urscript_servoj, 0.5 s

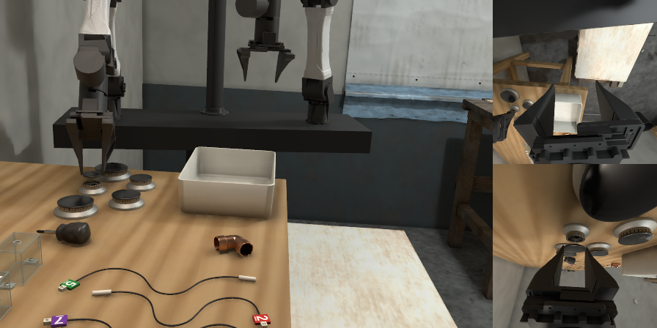R joints 3 22 116 2 90 -1, 510 -274 46, 64 4 -77, -7 100 -1, 39. L joints 41 8 88 83 90 42, 252 97 210, 2 -1 -100, -2 100 -2, 75. Camera 1573 -88 384, -95 11 -29, 11 99 5
servoj([0.0566, 0.3871, 2.0228, 0.0363, 1.5673, -0.0120]) # right
rq_move(124) # right
servoj([0.7098, 0.1324, 1.5440, 1.4410, 1.5721, 0.7267]) # left
rq_move(0) # left

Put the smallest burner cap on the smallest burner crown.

servoj([0.0533, 0.3966, 2.1201, -0.1312, 1.5551, -0.0606]) # right
rq_move(158) # right
